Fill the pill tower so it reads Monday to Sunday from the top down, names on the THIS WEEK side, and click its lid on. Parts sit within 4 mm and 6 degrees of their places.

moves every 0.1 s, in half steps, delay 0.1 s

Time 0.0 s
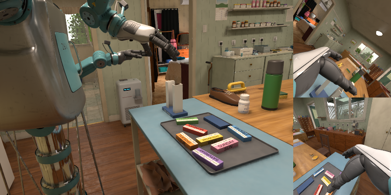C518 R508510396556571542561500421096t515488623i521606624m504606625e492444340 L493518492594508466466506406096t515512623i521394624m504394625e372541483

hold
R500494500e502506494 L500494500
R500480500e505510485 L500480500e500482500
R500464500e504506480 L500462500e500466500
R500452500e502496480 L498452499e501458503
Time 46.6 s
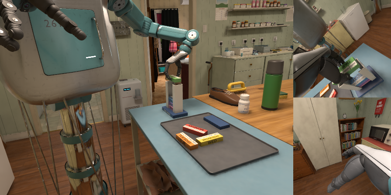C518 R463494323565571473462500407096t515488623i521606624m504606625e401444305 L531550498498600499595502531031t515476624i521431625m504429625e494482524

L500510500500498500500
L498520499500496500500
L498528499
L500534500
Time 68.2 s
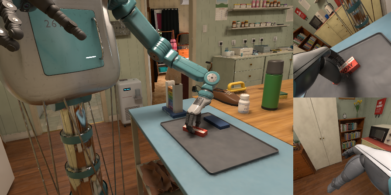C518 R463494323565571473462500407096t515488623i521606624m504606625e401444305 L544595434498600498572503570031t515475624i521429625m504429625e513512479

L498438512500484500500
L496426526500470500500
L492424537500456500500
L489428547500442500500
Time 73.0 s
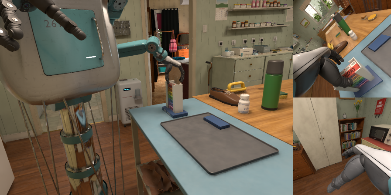C518 R463494323565571473462500407096t515488623i521606624m504606625e401444305 L533553494502600501405502469063t515492624i521414625m504414625e437508502

L571506431498498499500e599528513
L581534419e605548475
L588562411500498500500e601558442
L589582409e594552425
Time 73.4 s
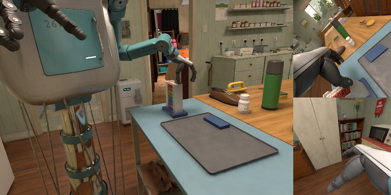C518 R463494323565571473462500407096t515488623i521606624m504606625e401444305 L547554480502600500405502468064t515493624i521414625m504413625e456515503

L586594410501498498500e585542418
L583600413
L573596425
L557586441498500499500
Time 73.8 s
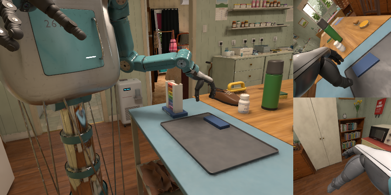C518 R463494323565571473462500407096t515488623i521606624m504606625e401444305 L566573461502600501406502467064t515493624i521414625m504413625e476525485

L534566461
L514544482
L504524495
L501510498
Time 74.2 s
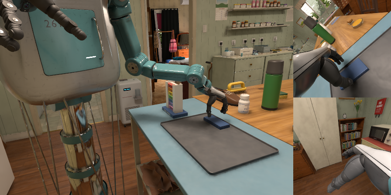C518 R463494323565571473462500407096t515488623i521606624m504606625e401444305 L575587452502600501406502467064t515493624i521414625m504413625e485527474

hold
hold
L499502502
L499512502
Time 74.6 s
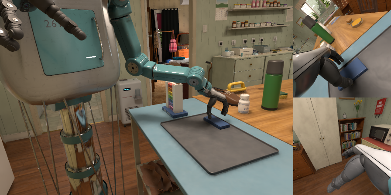C518 R463494323565571473462500407096t515488623i521606624m504606625e401444305 L575589452502600501406502467064t515493624i521414625m504413625e485527474

L499524504
L497532501
L498534499t500496500i500503500m500503500
L500526500t500490500i500509500m500508500
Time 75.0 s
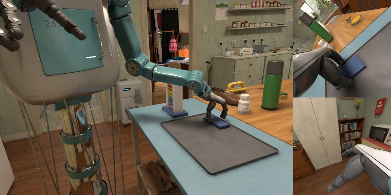C518 R463494323565571473462500407096t515488623i521606624m504606625e401444305 L575594452502600501406502467064t515492624i521414625m504413625e485527473

L500514500t500488500i500512500m500512500
L500506500t500496500i500502500m500501500
Lt501487498i500507499m501502499
Lt502473495i500515498m501506498
Lt503467492i499521496m500511498
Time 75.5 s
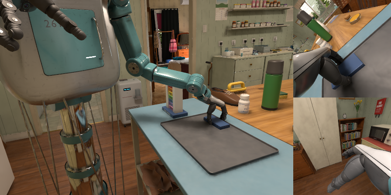C518 R463494323565571473462500407096t515488623i521606624m504606625e401444305 L575597452502600501406502467050t515485624i521420625m504420625e486527472

Lm500510498
Lt503466491i499524495m500513497
L500494500
L500482500
L499458508
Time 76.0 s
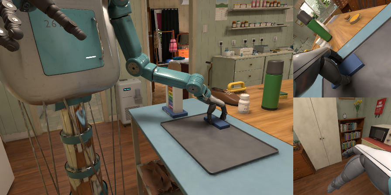C518 R463494323565571473462500407096t515488623i521606624m504606625e401444305 L574596452502600501406502467048t515484624i521421625m504421625e486527472

L495430522
L486406544e478490560
L476388568
L461382586
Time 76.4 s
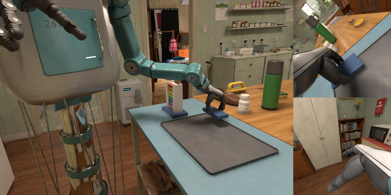C518 R463494323565571474462500407096t515488623i521606624m504606625e401444305 L573582457503600501406503467048t515484625i521422625m504421625e482526479

L448382596
L435396595
L427420588502502501500
L417448580
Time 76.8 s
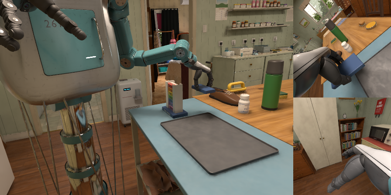C518 R463494323565571473462500407096t515488623i521606624m504606625e401444305 L562558476503600500406503467048t515484625i521422625m504421625e471520497

L407474571e397454546
L405490559499500502500e391452530
L409498546e395454512
L426500533500502500500
